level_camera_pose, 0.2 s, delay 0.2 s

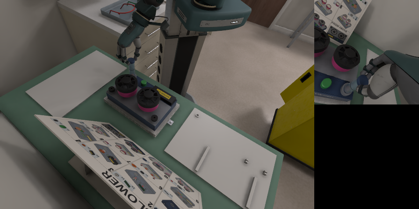R -81 398 502, 1 100 -1, -83 0 -56, 22, tips 14 27 124, 24 63 125, 7 64 125. Base. Camera 563, 5 81 58, 100 -6 0
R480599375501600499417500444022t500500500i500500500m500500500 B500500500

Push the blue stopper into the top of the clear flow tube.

R480600375501600499417500444006t505535485i497481493m499485493
